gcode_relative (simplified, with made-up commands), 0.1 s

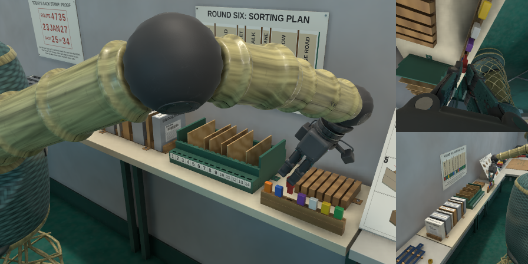R 768 -295 119, -26 43 -86, -86 -52 1, 11. Base. Camera 294 -976 585, 30 87 -40, 94 -33 -3

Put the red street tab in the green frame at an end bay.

G91 G1 X-4.0 Y7.5 Z6.5 A0.0 B0.0 C0.0 S0.0
